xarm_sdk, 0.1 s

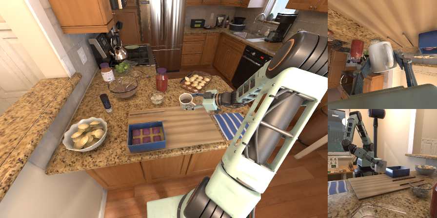R 561 -110 1065, 59 67 -45, -81 50 -32, 76. Base. Camera 2 122 1552, 72 -12 -68, -16 -99 0
arm.set_servo_cartesian([560.9, -109.9, 1064.8, -145.0, 56.6, -91.5])
arm.set_gripper_position(468)
base.move(0.0, 0.0, 0.0)

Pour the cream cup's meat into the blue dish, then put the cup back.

arm.set_servo_cartesian([544.9, -78.1, 1071.1, -141.2, 53.0, -80.0])
arm.set_gripper_position(406)
base.move(0.0, -0.2, 0.0)
